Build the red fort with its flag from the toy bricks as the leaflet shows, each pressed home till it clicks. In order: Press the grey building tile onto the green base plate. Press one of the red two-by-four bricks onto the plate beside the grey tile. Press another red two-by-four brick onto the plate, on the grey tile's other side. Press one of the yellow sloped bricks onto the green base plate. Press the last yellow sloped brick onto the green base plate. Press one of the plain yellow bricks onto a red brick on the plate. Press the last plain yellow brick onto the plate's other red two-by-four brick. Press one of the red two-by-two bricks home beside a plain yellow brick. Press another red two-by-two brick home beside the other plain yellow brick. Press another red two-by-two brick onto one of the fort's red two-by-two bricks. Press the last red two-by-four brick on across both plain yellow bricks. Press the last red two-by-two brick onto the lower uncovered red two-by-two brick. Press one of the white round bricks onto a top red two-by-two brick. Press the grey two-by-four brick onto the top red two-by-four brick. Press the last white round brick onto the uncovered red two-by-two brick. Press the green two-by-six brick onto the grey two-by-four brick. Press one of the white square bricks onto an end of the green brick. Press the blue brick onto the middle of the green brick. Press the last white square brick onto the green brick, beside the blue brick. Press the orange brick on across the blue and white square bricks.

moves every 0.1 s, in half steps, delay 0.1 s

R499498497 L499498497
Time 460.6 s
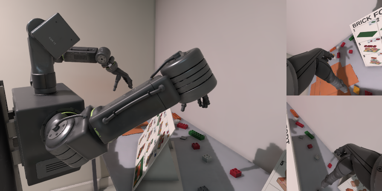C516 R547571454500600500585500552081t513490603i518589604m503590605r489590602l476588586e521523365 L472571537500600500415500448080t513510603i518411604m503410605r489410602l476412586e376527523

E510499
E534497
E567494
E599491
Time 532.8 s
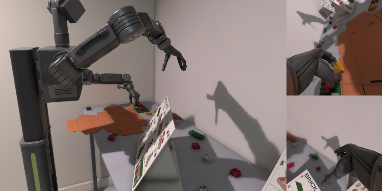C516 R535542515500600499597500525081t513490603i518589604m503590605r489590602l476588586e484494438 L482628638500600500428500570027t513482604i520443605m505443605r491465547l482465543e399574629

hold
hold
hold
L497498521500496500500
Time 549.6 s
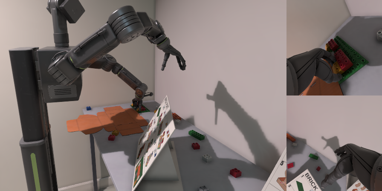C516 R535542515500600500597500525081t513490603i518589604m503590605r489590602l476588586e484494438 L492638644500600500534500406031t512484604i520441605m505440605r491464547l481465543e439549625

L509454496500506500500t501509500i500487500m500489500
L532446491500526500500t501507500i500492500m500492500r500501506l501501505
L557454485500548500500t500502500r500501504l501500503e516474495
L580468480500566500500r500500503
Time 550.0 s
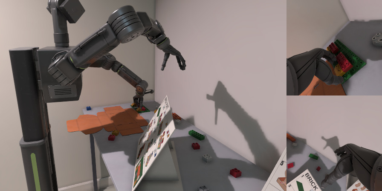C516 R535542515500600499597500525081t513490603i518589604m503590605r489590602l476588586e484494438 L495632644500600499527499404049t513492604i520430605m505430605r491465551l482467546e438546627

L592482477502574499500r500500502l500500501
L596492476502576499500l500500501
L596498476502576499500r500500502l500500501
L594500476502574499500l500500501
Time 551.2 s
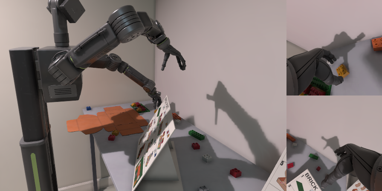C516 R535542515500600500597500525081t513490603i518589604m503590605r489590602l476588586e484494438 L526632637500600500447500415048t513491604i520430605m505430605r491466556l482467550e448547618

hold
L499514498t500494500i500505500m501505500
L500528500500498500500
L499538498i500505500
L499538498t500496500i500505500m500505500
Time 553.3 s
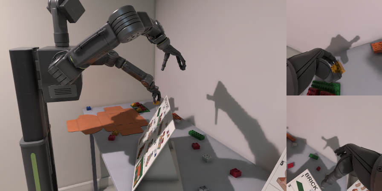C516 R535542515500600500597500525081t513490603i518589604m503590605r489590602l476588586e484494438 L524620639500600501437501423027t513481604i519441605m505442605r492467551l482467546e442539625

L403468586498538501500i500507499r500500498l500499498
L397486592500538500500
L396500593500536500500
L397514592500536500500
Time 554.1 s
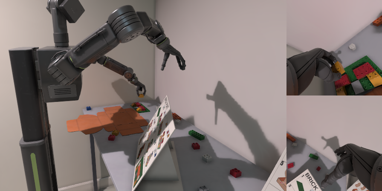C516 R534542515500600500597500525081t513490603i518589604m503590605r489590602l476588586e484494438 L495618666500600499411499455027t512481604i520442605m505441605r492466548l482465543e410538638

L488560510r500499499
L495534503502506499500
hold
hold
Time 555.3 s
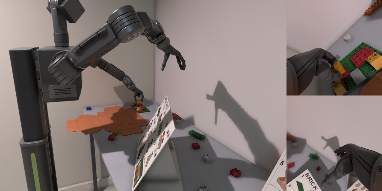C516 R535542515500600499597500525081t513490603i518589604m503590605r489590602l476588586e484494438 L491630669500600500406500465027t513481604i520442605m505441605r491464547l482465543e412544638

hold
L498502497498502501500
L498506497497502502500
L496508498
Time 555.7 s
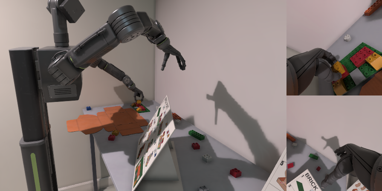C516 R535542515500600499597500525081t513490603i518589604m503590605r489590602l476588586e484494438 L491630669500600499406500465027t513481604i520442605m505441605r491464547l482465543e412544638

L497508499
L499506498
L498504497
L498504497
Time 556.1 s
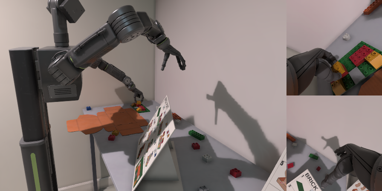C516 R535542515500600499597500525081t513490603i518589604m503590605r489590602l476588586e484494438 L491631669499600498406498466027t513481604i520442605m505441605r491464547l482465543e413545637

L498504497
hold
hold
hold
L498504497t502476492i498512496m500512496
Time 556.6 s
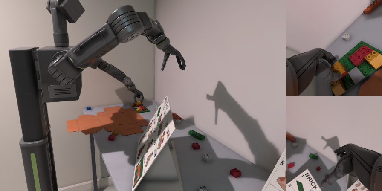C516 R535542515500600500597500525081t513490603i518589604m503590605r489590602l476588586e484494438 L491632669499600498406499465027t513481604i520442605m505441605r491464547l482465543e413546637

L498506497t504464483i497519493m499518492
L498510497t504462482i497520493m499519492
L498514497t505461482i498521493m499520492
L499516498
L499520498
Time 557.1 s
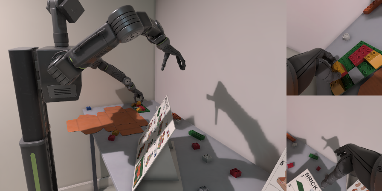C516 R534542515500600500597500525081t513490603i518589604m503590605r489590602l476588586e484494438 L491632669499600498406499465025t512480604i519442605m505442605r491464547l482465543e414546637

Lt505461481
L498516497
hold
hold
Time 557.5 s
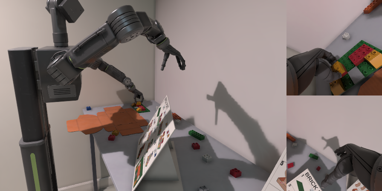C516 R534542515500600500597500525081t513490603i518589604m503590605r489590602l476588586e484494438 L491633669500600499406499465025t513481604i521443605m507443605r491464547l482465543e414547637

hold
L498508497t502478493i498510497m499510496
L498502497t500499500i500501500m500501500
L498500497t500501500i500499500m500499500
L496498498t500501500i500498500m500498500
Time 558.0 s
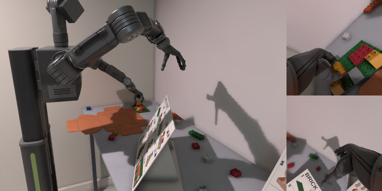C516 R535542515500600500597500525081t513490603i518589604m503590605r489590602l476588586e484494438 L491633669499600499406499465027t513483604i521443605m507442605r491464547l482465543e414547637

L495496496500500500500t500501500i500497500m500498500
L497490495t500501500i500497500m500497500
L496470491500502500500t500507499i500492500m500491500r500500502l500500502
L493450478500508500500t500509500i500490500m499489500r500501503l500501503
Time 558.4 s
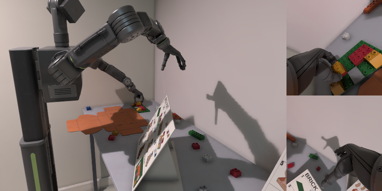C516 R535542515500600499597500525081t513490603i518589604m503590605r489590602l476588586e484494438 L491633669499600498406499465032t512484604i521439605m507439605r491464547l482465543e413546637

L484448446500526500500t500507500i499492500m499492500r500501506l501502505
L475458409500546500500t500503500
L467476381500562500500l500500503
L462490367500570500500r500500502l500500501
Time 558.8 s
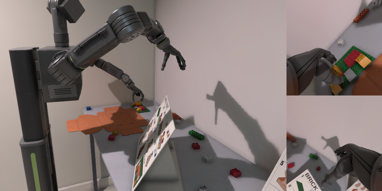C516 R535542515500600499597500525081t513490603i518589604m503590605r489590602l476588586e484494438 L489626660499600499402498480049t512492604i520430605m506430605r491466553l482467548e407542639

L462498363500572500500l500500501
L463502360499572498500
L463504360499572498500r500500501l500500501
L460504359497572499500
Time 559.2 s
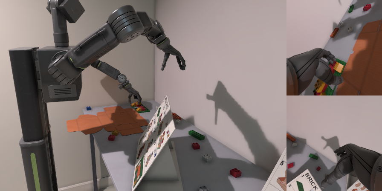C516 R535542515500600499597500525081t513490603i518589604m503590605r489590602l476588586e484494438 L483625639499600500402499520049t512491604i520430605m506430605r491466554l482467549e399541639

L460504359498572501500e500502500
L461504361498572501500r500501501l501500501e512502500
L461504361498572501500e523502499
L461504361497572499500
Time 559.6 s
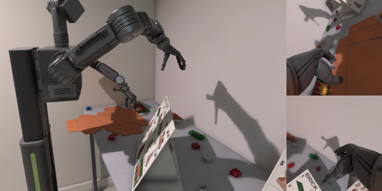C516 R535542515500600499597500525081t513490603i518589604m503590605r489590602l476588586e484494438 L477626617499600501417498556049t512491604i520430605m506430605r491466555l482467550e397542639

L461504361497572499500
L461506361499572498500
L461506361500572500500
L460506359498572501500
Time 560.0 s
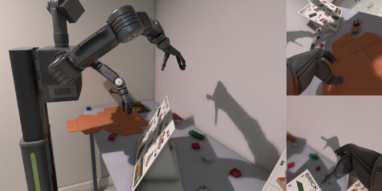C516 R535542515500600499597500525081t513490603i518589604m503590605r489590602l476588586e484494438 L471627595499600501446499584049t512491604i520430605m506430605r491466556l482467550e402543639

L461504361498572501500e580518484
L461504361498572501500e590520478
L462504363498570501500e600518471
L460504364499570498500
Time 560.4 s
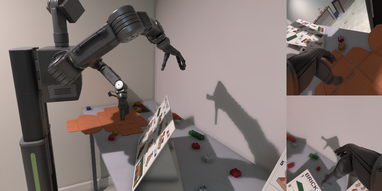C516 R535542515500600499597500525081t513490603i518589604m503590605r489590602l476588586e484494438 L465628573499600501484499599049t512491604i520430605m506430605r491466556l482467550e414546637

L462506367497568499500
L462506374497566499500
L471512400498552501500
L478518429500536500500
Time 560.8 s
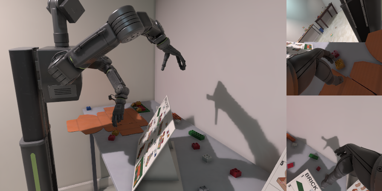C516 R535542515500600499597500525081t513490603i518589604m503590605r489590602l476588586e484494438 L459629552500600500522500598049t512491604i520430605m506430605r491466556l482467550e431550630

L486516459500520500500
hold
hold
hold
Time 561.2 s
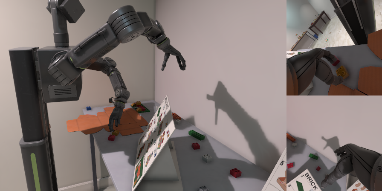C516 R535542515500600500597500525081t513490603i518589604m503590605r489590602l476588586e484494438 L457632545500600501534500594049t512491604i520430605m506430605r491466556l482467550e439553624

hold
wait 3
L499500503
hold
hold
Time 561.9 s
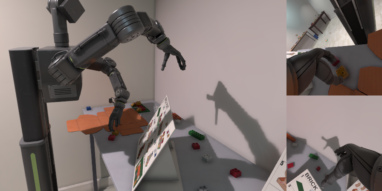C516 R535542515500600500597500525081t513490603i518589604m503590605r489590602l476588586e484494438 L457632545500600500534500594049t512491604i520430605m506430605r491466556l482467550e439554624

hold
hold
L501516502t500494500i500505500m500505500
L505530504
L505540504i500505500
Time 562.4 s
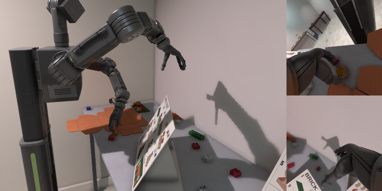C516 R535542515500600500597500525081t513490603i518589604m503590605r489590602l476588586e484494438 L457633545500600500533500594044t512489604i520432605m506432605r491466556l482467550e439554624

L503538501t500496500i500505500m500505500e509518487
L500528500t500496500i500505500m500505500
Li500505500
Lt500497500i500505500m500504500
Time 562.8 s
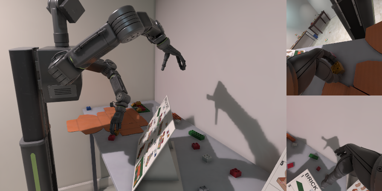C516 R535542515500600500597500525081t513490603i518589604m503590605r489590602l476588586e484494438 L458639546500600500534500594033t513484604i520439605m506438605r491466556l482467550e440557623

L497500499t500497500i500505500m500504500
Lt500499500i500499500m500504500
Lt500501500i500499500m500502500
Lt501495499i499503499r500500499l500500499
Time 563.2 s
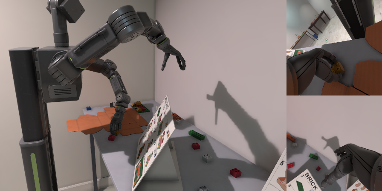C516 R535542515500600500597500525081t513490603i518589604m503590605r489590602l476588586e484494438 L458639546500600500534500594030t512483604i520441605m506441605r491466556l482467550e440557622

Lt501488498i499507499m499504499r500500498l500500498
L498484501500498500500t501484497i499509499m499506498r500500497
L499460503500494500500i499507499l501500498
L508440523500480500500t501485497i499509498m500507498r500500498l501500498
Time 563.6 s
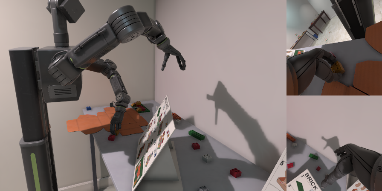C516 R535542515500600500597500525081t513490603i518589604m503590605r489590602l476588586e484494438 L458638546500600500533500594027t513481604i520442606m505442605r491467553l482467548e439557623

L521436558500460500500r500500498
L531446592500440500500r500500498l500500498
L537464614500430500500r500500498l500500498e397458559
L540480626499424498500e397466547
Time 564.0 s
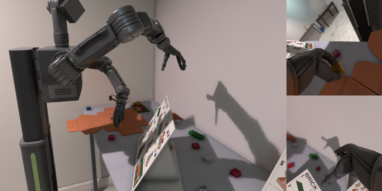C516 R535542515500600500597500525081t513490603i518589604m503590605r489590602l476588586e484494438 L462629556500600500510500599027t512482604i520442606m505442605r492467551l482467546e431551630

L544490631500424500500r500500498l500499498
L545494630500424500500
L546494632502424499500
L544494631502424499500r500499499l500499499
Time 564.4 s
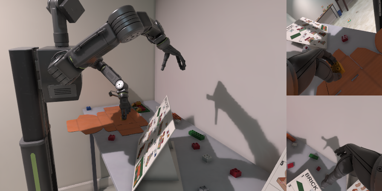C516 R535542515500600500597500525081t513490603i518589604m503590605r489590602l476588586e484494438 L469627577499600499468500595027t512482604i520442606m505442605r492467549l482466544e415546637

L544494631502422499500
L544494631502422499500
L546496632502422499500
L546496632502424499500r500499499l500500499
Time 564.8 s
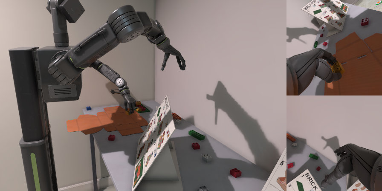C516 R535542515500600500597500525081t513490603i518589604m503590605r489590602l476588586e484494438 L477626598500600500431500572027t512482604i520442606m505442605r492466548l482465544e404543639

L546494632502424499500e492486503
L545494630502424499500
L545492630502422499500
L545494630502422499500
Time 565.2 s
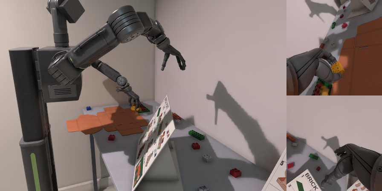C516 R535542515500600500597500525081t513490603i518589604m503590605r489590602l476588586e484494438 L484626620500600499407500536027t512482604i520442606m505442605r492465547l481465543e402542639

L545494630502422499500r500499499
L546496627502424499500
L545502626502426499500
L539512606503436501500
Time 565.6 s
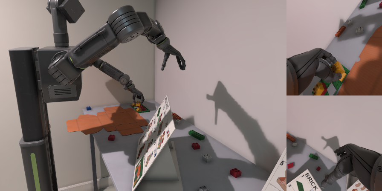C516 R535542515500600499597500525081t513490603i518589604m503590605r489590602l476588586e484494438 L492625641500600499400500494027t512482604i520442606m505442605r492464547l481465543e404542639

L529526574503452501500
L517530541503470501500
hold
L502510503502494499500
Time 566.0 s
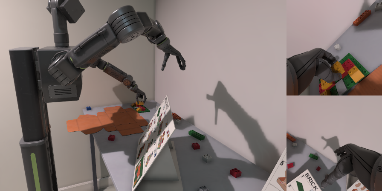C516 R535542515500600499597500525081t513490603i518589604m503590605r489590602l476588586e484494438 L496629654500600499405499468027t512482604i520442606m505442605r492464547l481465543e411544638

hold
hold
hold
hold
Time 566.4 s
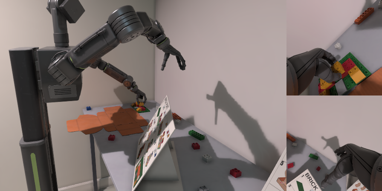C516 R535542515500600499597500525081t513490603i518589604m503590605r489590602l476588586e484494438 L496630654500600500406500466027t512482604i520442606m505442605r492464547l481465543e412545637

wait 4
L501502497499498498500
L501504497496498498500
L501508497
L498508497
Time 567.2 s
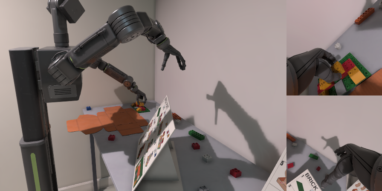C516 R535542515500600499597500525081t513490603i518589604m503590605r489590602l476588586e484494438 L497631654501600498406500466027t512482604i520442606m505442605r492464547l481465543e412546637

L498508497
hold
L499504498
hold
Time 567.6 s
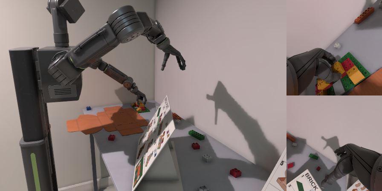C516 R535542515500600499597500525081t513490603i518589604m503590605r489590602l476588586e484494438 L497632654501600498406500466027t512482604i520442606m505442605r492464547l481465543e413546637

L499502498
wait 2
L499504498t501475492i499513496m499512495r500500501l501500501
L499506498t503463484i498520493m499518492
L498510497t504461482i498521492m499519491
L498512497
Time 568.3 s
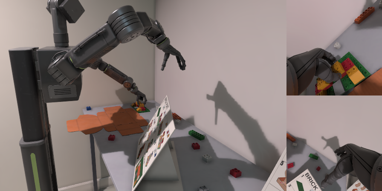C516 R535542515500600500597500525081t513490603i518589604m503590605r489590602l476588586e484494438 L497632654501600498406500466026t512481604i520443605m505443605r492464547l482465543e413547637

L498516497i497521492r499500499l500500499e517502496
L499518498e514506496
L499516498e514504496
hold
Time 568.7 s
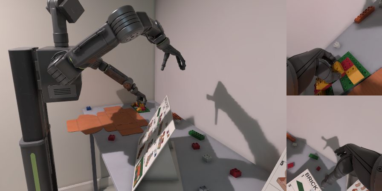C516 R534542515500600500597500525081t513490603i518589604m503590605r489590602l476588586e484494438 L497633654501600498406501466025t512481604i520443605m505443604r491464547l482465543e414547637

hold
hold
hold
L497508499t502478494i499511497m500510497
L497502499t500499500i500500501m500500501
